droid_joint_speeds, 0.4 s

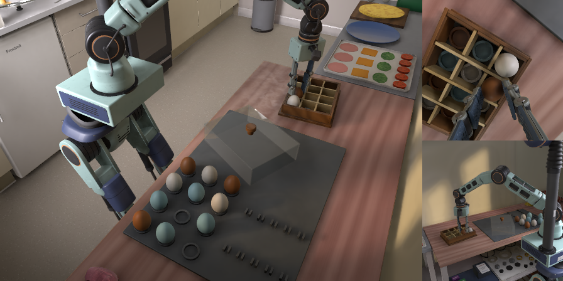R joints -45 50 -14 71 12 60 69, 520 372 69, 0 0 -100, -63 -77 0, 38. Torso joints 373. Base. Camera 737 -642 720, -36 65 -67, 87 49 0

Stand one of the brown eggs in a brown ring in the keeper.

[0.00, 0.01, 0.00, 0.00, 0.00, 0.00, 0.00, 0.62, 0.000, 0.000, 0.000, 0.000]
